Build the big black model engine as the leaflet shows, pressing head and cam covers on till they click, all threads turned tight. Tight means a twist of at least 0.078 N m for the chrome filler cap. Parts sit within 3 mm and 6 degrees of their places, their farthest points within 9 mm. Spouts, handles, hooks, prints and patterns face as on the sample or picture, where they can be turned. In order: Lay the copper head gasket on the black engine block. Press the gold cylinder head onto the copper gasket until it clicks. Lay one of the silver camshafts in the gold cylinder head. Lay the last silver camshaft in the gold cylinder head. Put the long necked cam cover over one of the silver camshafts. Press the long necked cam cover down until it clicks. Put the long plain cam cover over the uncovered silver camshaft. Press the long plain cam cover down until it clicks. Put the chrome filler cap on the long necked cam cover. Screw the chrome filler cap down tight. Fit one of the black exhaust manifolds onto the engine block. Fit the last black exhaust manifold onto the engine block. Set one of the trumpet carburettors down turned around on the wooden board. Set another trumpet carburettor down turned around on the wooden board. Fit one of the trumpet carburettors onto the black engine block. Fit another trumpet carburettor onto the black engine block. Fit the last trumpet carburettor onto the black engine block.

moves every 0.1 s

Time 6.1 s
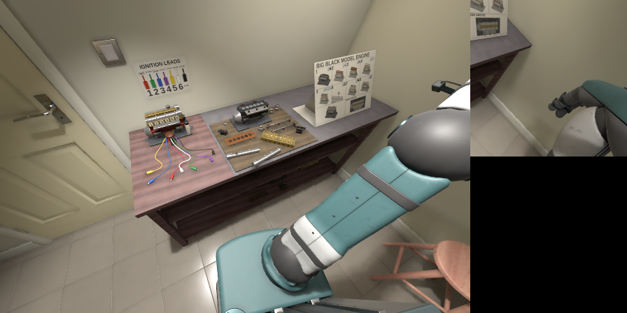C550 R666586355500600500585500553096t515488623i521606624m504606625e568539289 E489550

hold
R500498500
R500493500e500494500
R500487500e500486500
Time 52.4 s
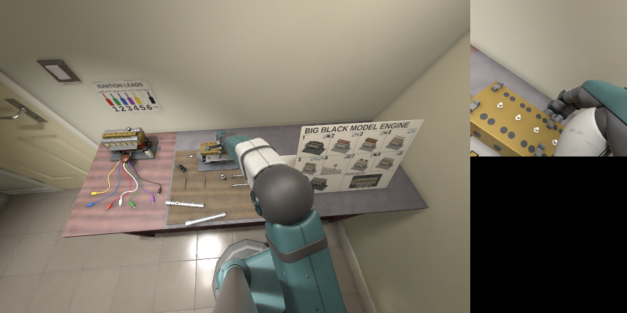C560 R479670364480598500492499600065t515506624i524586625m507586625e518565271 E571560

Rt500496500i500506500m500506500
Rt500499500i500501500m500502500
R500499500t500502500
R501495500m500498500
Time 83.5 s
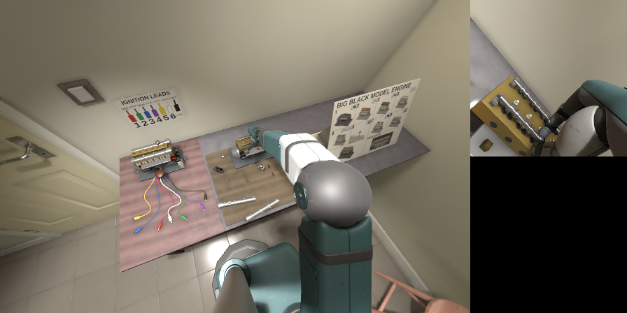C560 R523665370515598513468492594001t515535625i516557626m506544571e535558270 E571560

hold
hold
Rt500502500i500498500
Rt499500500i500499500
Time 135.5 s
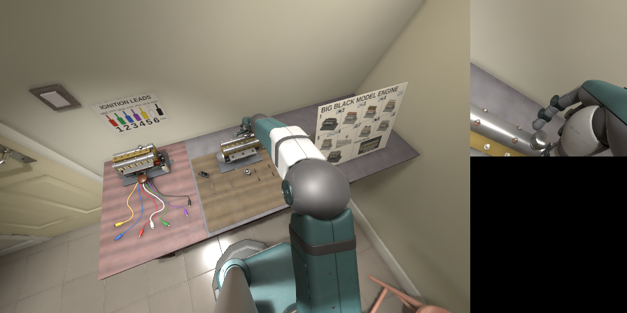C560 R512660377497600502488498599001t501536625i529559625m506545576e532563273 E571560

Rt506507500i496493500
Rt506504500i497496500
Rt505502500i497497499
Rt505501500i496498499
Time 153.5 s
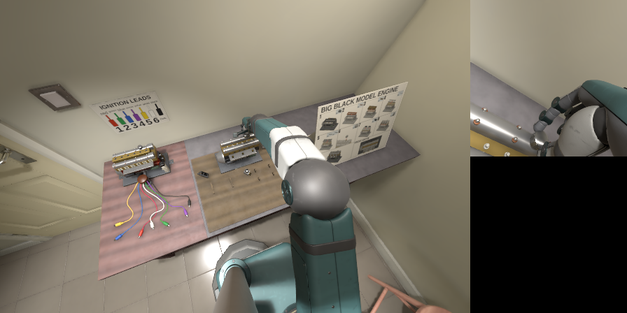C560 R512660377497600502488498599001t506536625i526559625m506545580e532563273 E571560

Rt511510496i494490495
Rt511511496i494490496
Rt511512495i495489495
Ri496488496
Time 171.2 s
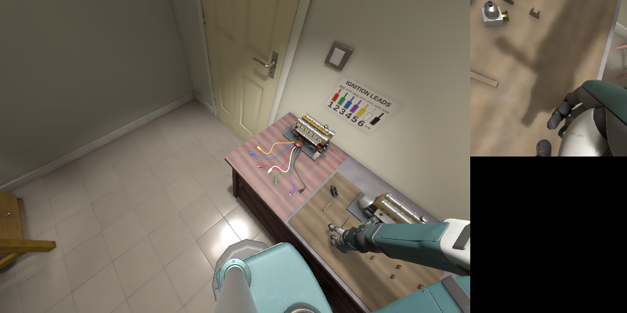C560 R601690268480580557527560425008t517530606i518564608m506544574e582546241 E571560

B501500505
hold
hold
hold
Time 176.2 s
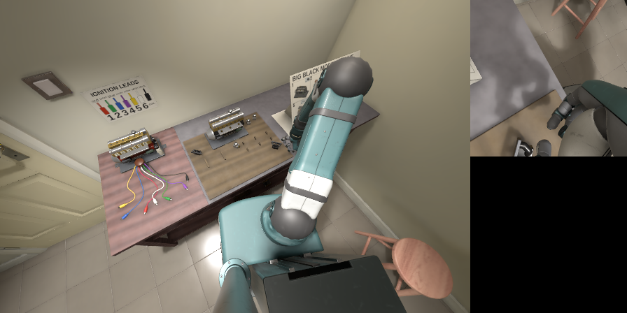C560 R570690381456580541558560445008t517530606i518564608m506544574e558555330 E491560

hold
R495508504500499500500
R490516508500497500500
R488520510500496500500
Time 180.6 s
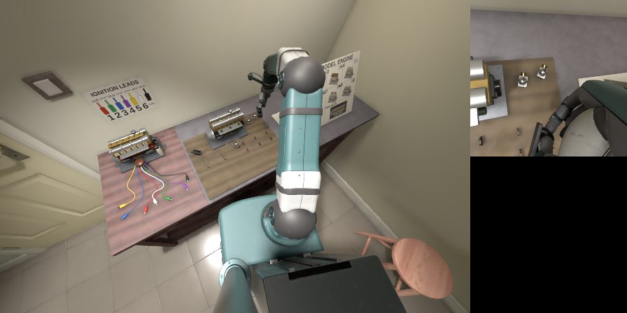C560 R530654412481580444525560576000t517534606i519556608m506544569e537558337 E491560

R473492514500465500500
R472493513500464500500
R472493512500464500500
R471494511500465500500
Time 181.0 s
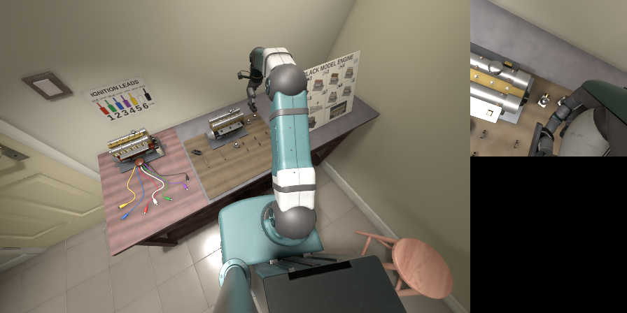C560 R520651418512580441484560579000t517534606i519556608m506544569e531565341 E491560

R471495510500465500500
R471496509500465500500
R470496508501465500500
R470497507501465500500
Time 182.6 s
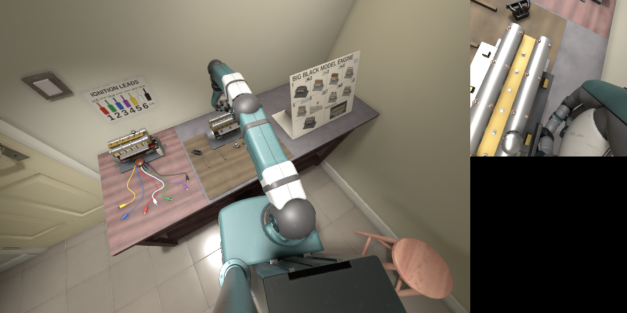C560 R486666428560580506420560494000t517534606i519556608m506544569e508592348 E491560

hold
hold
R500500500
R500502499
R501504498
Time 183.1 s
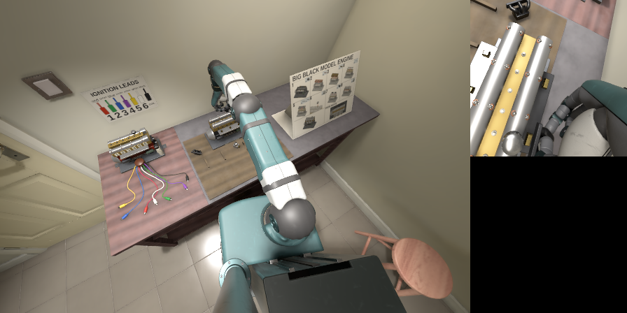C560 R486667428560580506420560494000t517534606i519556608m506544569e508592348 E491560

R501505498501501500500
R502505499
R502506498500501500500
R501506498500501500500
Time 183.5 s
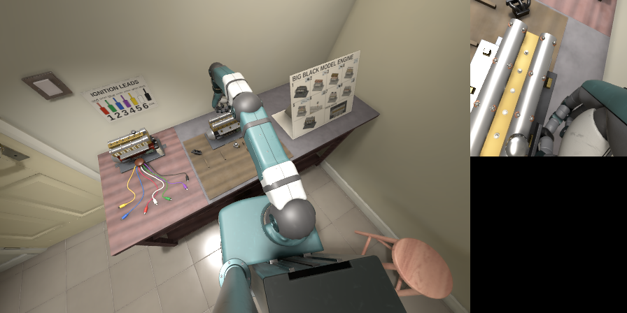C560 R486669427560580505420560495000t517534606i519556608m506544569e508590348 E491560

R501506498500501500500
R501505498500501500500
R501505498
R501505498
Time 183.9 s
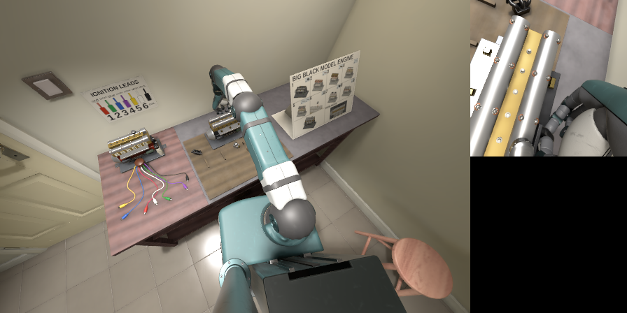C560 R487672426560580505420560496000t517534606i519556608m506544569e508590348 E491560

R501505498
R501506499
R501506500
R500506500
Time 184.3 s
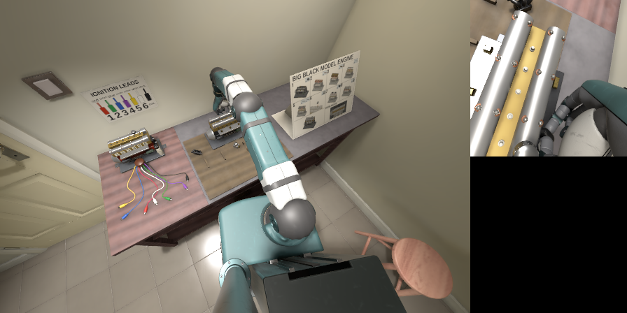C560 R487674426560580505420560496000t517534606i519556608m506544569e508590348 E491560

R500506500
R500505500
hold
hold
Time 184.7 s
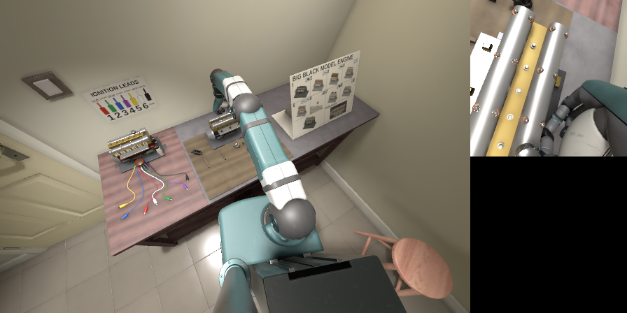C560 R487676426560580505420560496000t517534606i519556608m506544569e508591348 E491560

hold
hold
Ri500499500
Rt500498500i500502500
Rt500495502i499505500
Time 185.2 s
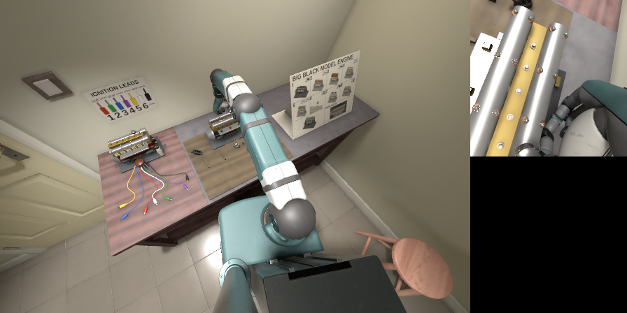C560 R487676426560580505420560496002t517533606i519557608m506544569e508591348 E491560

Rt500495500
Rt500496501
Rt500498499i500501500
hold
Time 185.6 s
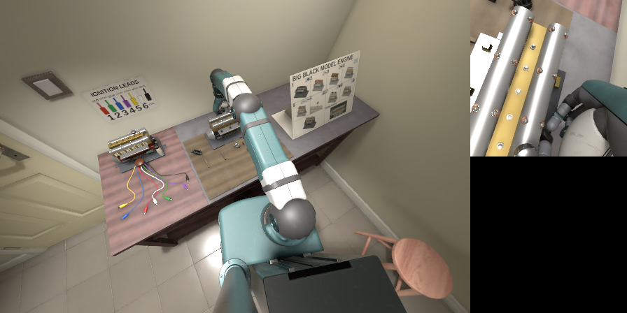C560 R487676426560580505420560496008t517529606i518561608m506544569e508591348 E491560

R499497499
R496493499
R494488500500499500500
R493484501t500502500i499502500m500500502
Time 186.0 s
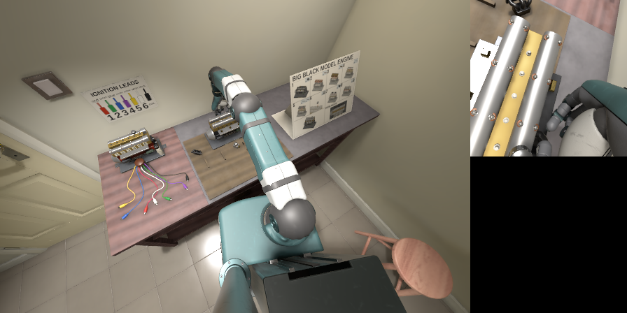C560 R485672426560580505420560496008t517529605i518561608m506544569e508591348 E491560

R494481502t500502501
R496481502i500502500m500500502
R497486502m500500502
R498493501m500500502
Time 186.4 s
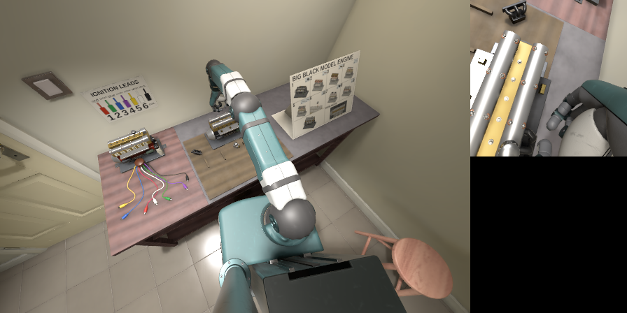C560 R483665427560580505420560496007t517531606i518563608m506544571e507590347 E491560

R500499500500499500500m500500502
Rm500500502
Rm500500502
R495498497500502500500t501499500i500501500
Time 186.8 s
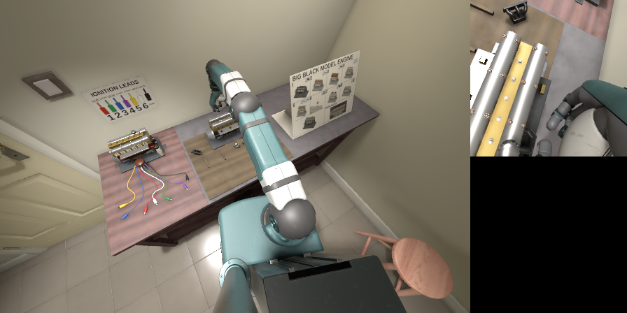C560 R483665427560580506420560495007t517531606i518563608m506543574e507590347 E491560

R486495492500505500500
R474492484500508500500t500499500
R464490477500512500500
R457490471499514500500
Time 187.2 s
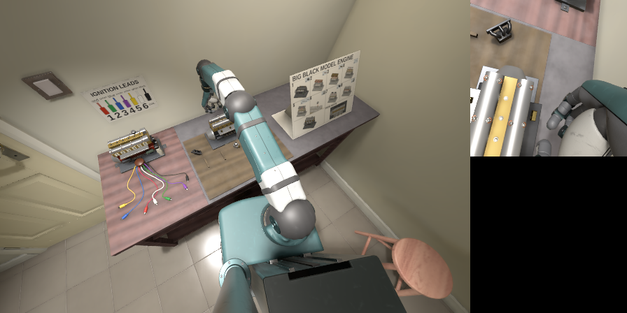C560 R471662419560580497420560506008t517530606i518564608m506543574e503586344 E491560

R454492467499516500500
R455497464499516500500
R457500463500517500500
R459508462500517500500
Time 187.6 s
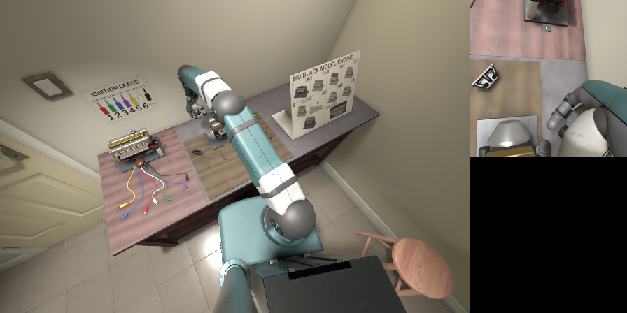C560 R453661403557580483423560524008t517530606i518564608m506543574e494581338 E491560

R462517462500516500500
R467528464500514500500
R472537468500513500500
R477542472500512500500
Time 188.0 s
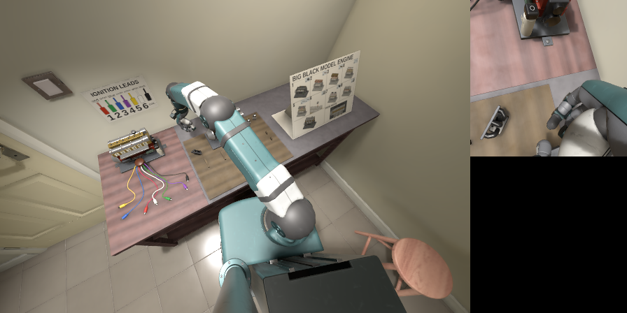C560 R439674388553580471430560539008t517530606i518564608m506543574e487581332 E491560

R482543476500510500500
R486538481500507500500
R491532486500505500500
R494522491500503500500
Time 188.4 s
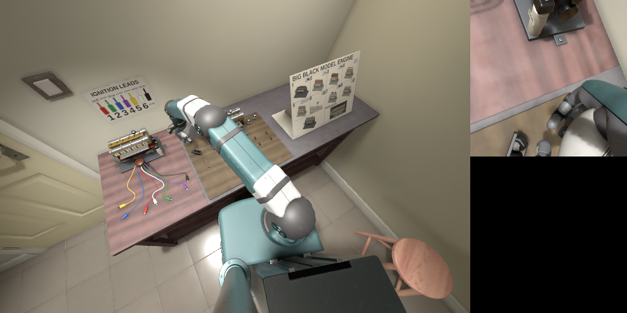C560 R434689381550580466434560545008t517530606i518564608m506543574e482587331 E491560

R498510497
hold
hold
R500500500
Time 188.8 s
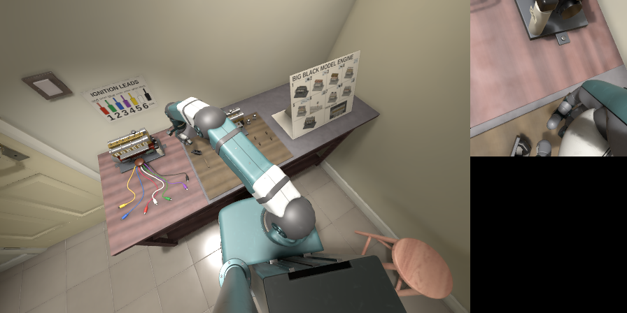C560 R433690380550580466434560545008t517530606i518564608m506543574e481588331 E491560

R503504498
R508512494500501500500
R512518492
R513519492
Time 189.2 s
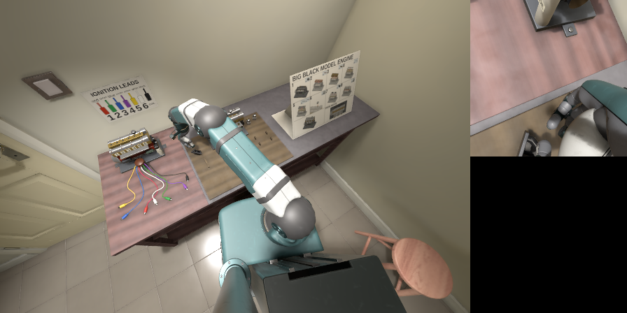C560 R437695378549580465435560546008t517530606i518564608m506543574e482588331 E491560

R511516493
R508512494
R505508496
hold
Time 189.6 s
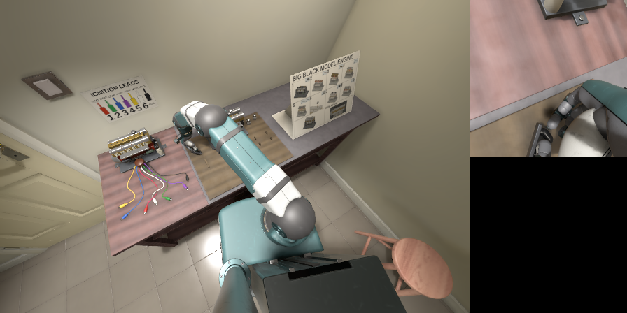C560 R440700376549580465435560546008t517530606i518564608m506543574e482587331 E491560

hold
Rt500505500i500495500
hold
Ri500495500
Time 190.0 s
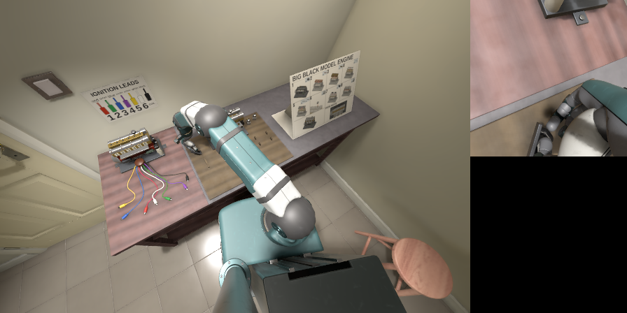C560 R440700376549580465435560546003t517534606i518560608m506543574e482587331 E491560

Ri500495500
Rt500501500i501495500
Rt500496500i501495500
Rt500498499i500499499
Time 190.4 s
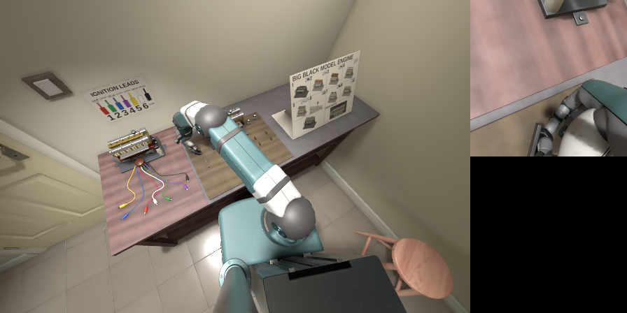C560 R440700376549580465435560546001t517533607i519555608m506543574e482587331 E491560

Rt500501499i500499499m500500498
Ri500500499m500500497
Ri500498499
Rm500500497
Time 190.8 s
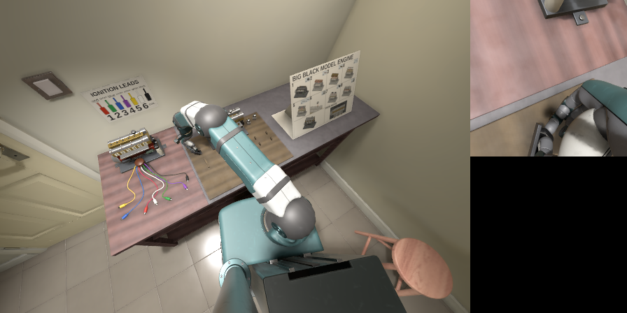C560 R440700376549580465435560546000t517534606i519556608m507544571e482587331 E491560

Rm500500497
Rt500502499
R500499500
R500495500
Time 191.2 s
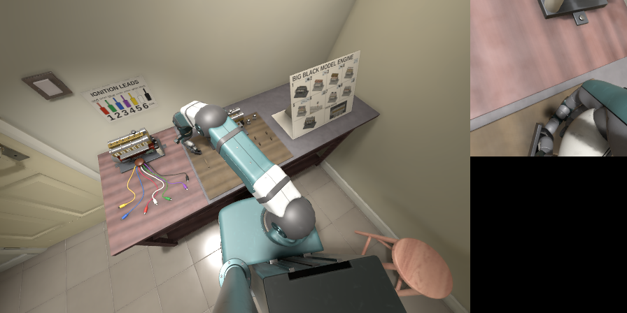C560 R440700376549580465435560546000t517535606i519556608m507544569e482587331 E491560

R500490500
R501481502
R502472504500499500500
R505461510500495500500
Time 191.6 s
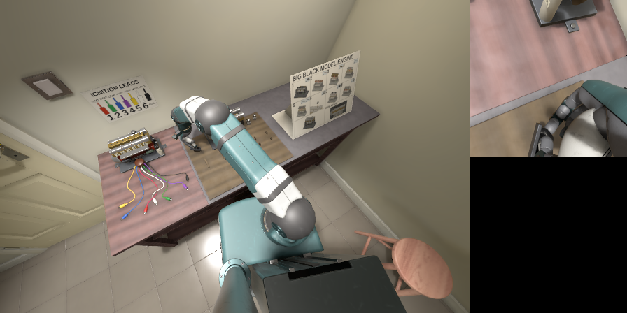C560 R440691377550580466434560545000t517535606i519556608m507544569e484583330 E491560

R508451517500491500500
R511445523500488500500
R514443527500487500500
R517446530500485500500
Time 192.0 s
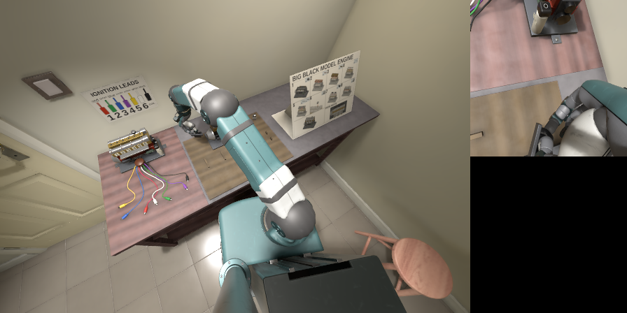C560 R445668387554580476427560534000t517535606i519556608m507544569e489574330 E491560

R520449533499483499500
R525458538499480499500
R529468544500477500500
R533481547500476500500
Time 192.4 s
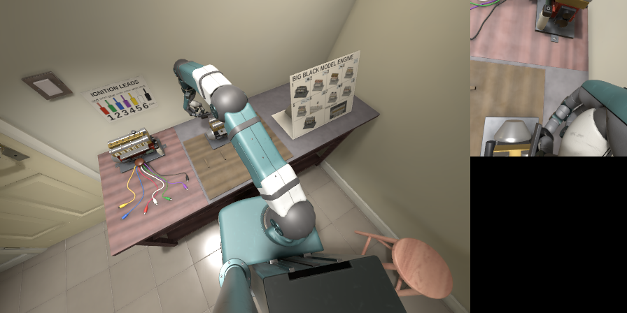C560 R456652405559580493421560510000t517535606i519556608m507544569e495574335 E491560

R534493545500477500500
R526515533500483500500
R515532518500490500500
R505537506
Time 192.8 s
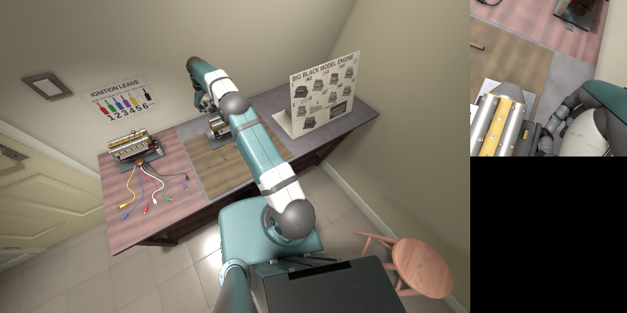C560 R466659417560580505420560493000t517535606i519556608m507544569e498586342 E491560

R501531501
R500519500500500500500
hold
hold
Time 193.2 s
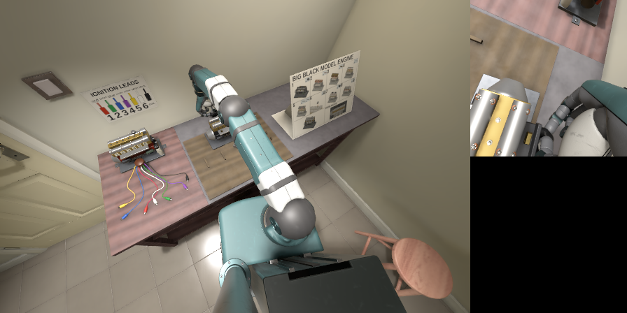C560 R466666417560580505420560493000t517535606i519556608m507544569e498590343 E491560

hold
hold
R501502499500501500500
R501504498
R501505498500501500500
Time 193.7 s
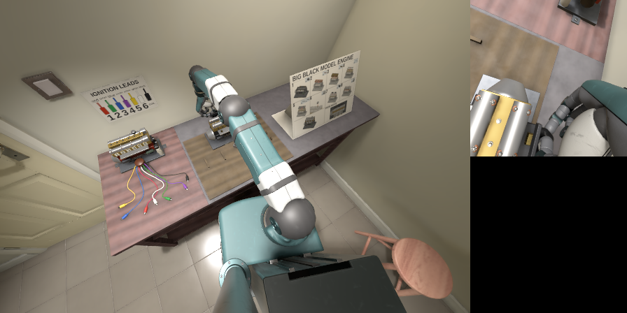C560 R466667417560580505420560494000t517535606i519556608m507544569e498589343 E491560

R501505498501501500500
R501506498501502500500
R501506498
R500506498500502500500
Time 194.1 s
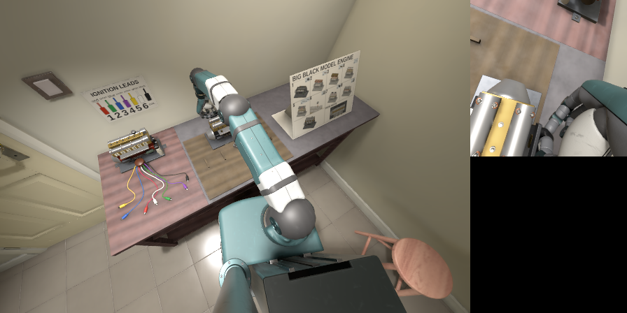C560 R466669416560580504420560496000t517535606i519556608m507544569e498588343 E491560

R500505498
R501505498
R502505498
R502505498
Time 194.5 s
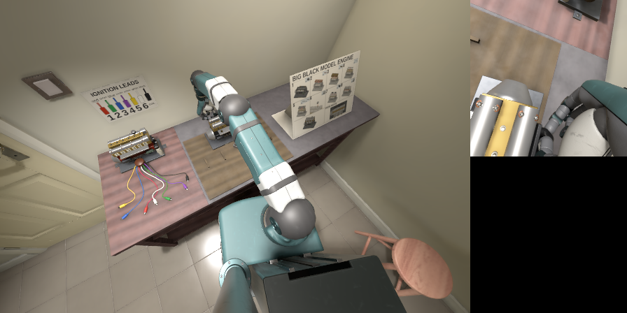C560 R466671415560580503420560497000t517535606i519556608m507544569e498588343 E491560

R501506499
R500506499
R500506500
R500505500
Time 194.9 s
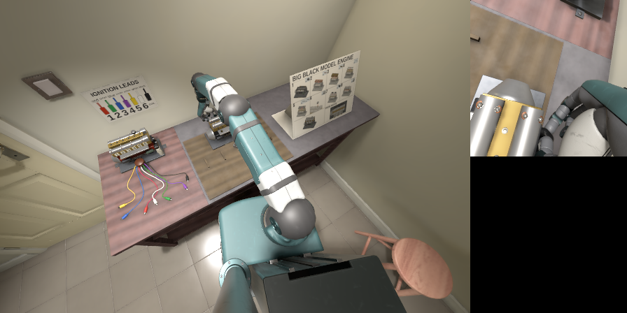C560 R467674415560580503420560497000t517535606i519555608m507544569e498588343 E491560

R500505500
hold
R500501500
hold
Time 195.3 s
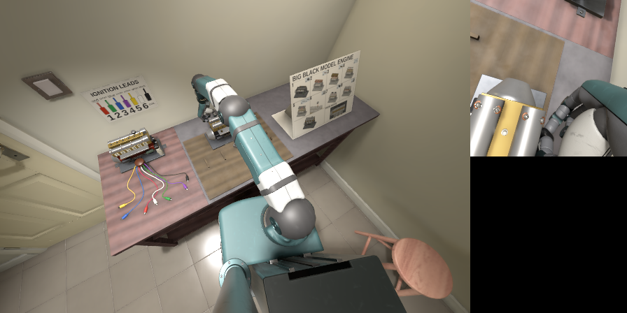C560 R467675415560580503420560497000t517535606i519555608m507544569e498589343 E491560

hold
Rt500501500
Rt500501500i500499500
Rt500499500i500501500
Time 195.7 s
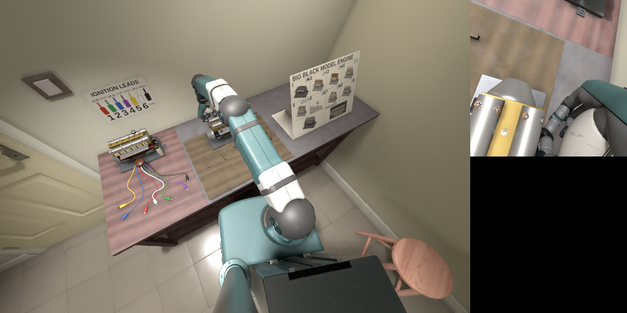C560 R467675415560580503420560497000t517535606i519556608m507544569e498589343 E491560

Rt500496501i500504500
Rt500494501i499505500
Rt500495500
Rt500499499i499504500m500500501
